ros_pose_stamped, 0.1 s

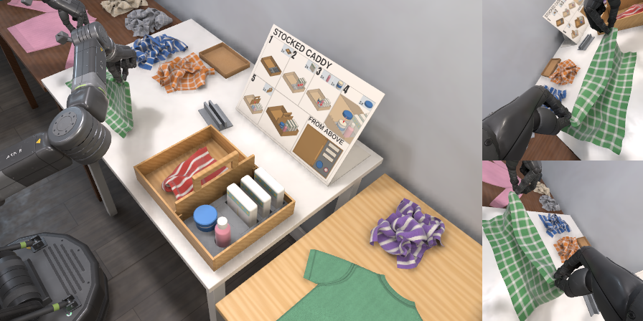R 557 -34 1023, 0 0 -100, 82 58 0, 0, tips 16 37 125, 24 48 125, 6 48 126, -10 43 56, -22 42 51. L 556 251 1023, -1 0 -100, -82 57 1, 0, tips 14 -39 125, 24 -47 125, 6 -51 126, -10 -43 56, -22 -42 51. Base. Camera 200 -1038 1805, 41 51 -76, 78 -63 1
right_pose: {position: {x: 0.5575, y: -0.0345, z: 1.0228}, orientation: {x: -0.460, y: -0.888, z: 0.000, w: 0.001}}
right_gripper: {position: 0.0000}
right_thumb: {thumb_x: 0.0160, thumb_y: 0.0371, thumb_z: 0.1248}
right_index: {index_x: 0.0238, index_y: 0.0477, index_z: 0.1249}
right_middle: {middle_x: 0.0064, middle_y: 0.0480, middle_z: 0.1259}
right_ring: {ring_x: -0.0100, ring_y: 0.0427, ring_z: 0.0559}
right_little: {little_x: -0.0218, little_y: 0.0422, little_z: 0.0510}
left_pose: {position: {x: 0.5563, y: 0.2510, z: 1.0231}, orientation: {x: 0.464, y: -0.886, z: -0.002, w: 0.003}}
left_gripper: {position: 0.0000}
left_thumb: {thumb_x: 0.0142, thumb_y: -0.0392, thumb_z: 0.1249}
left_index: {index_x: 0.0242, index_y: -0.0471, index_z: 0.1247}
left_middle: {middle_x: 0.0064, middle_y: -0.0510, middle_z: 0.1262}
left_ring: {ring_x: -0.0103, ring_y: -0.0432, ring_z: 0.0560}
left_little: {little_x: -0.0219, little_y: -0.0418, little_z: 0.0507}
base: {forward: 0.0000, left: 0.0000, turn_left: 0.000}

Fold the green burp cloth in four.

right_pose: {position: {x: 0.5770, y: -0.0340, z: 1.0093}, orientation: {x: -0.460, y: -0.888, z: -0.001, w: 0.000}}
right_thumb: {thumb_x: 0.0201, thumb_y: 0.0764, thumb_z: 0.1033}
right_index: {index_x: 0.0174, index_y: 0.0302, index_z: 0.1157}
right_middle: {middle_x: 0.0034, middle_y: 0.0288, middle_z: 0.1127}
right_ring: {ring_x: -0.0102, ring_y: 0.0430, ring_z: 0.0558}
right_little: {little_x: -0.0211, little_y: 0.0413, little_z: 0.0512}
left_pose: {position: {x: 0.5746, y: 0.2513, z: 1.0088}, orientation: {x: 0.464, y: -0.886, z: -0.002, w: 0.002}}
left_gripper: {position: 0.0005}
left_thumb: {thumb_x: 0.0201, thumb_y: -0.0785, thumb_z: 0.1038}
left_index: {index_x: 0.0177, index_y: -0.0302, index_z: 0.1164}
left_middle: {middle_x: 0.0039, middle_y: -0.0309, middle_z: 0.1138}
left_ring: {ring_x: -0.0104, ring_y: -0.0435, ring_z: 0.0559}
left_little: {little_x: -0.0214, little_y: -0.0415, little_z: 0.0509}
